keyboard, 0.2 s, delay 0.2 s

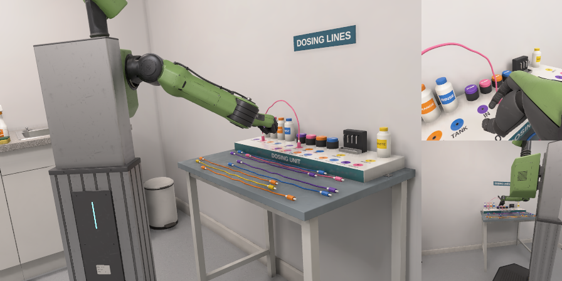R 243 293 1566, 32 75 58, 93 -13 -34, 11, tips 15 28 124, 15 65 126, 6 44 74, -10 40 66. Base. Camera 1220, -2 19 98, 100 9 0

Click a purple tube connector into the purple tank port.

> a8 r3 w6 q3
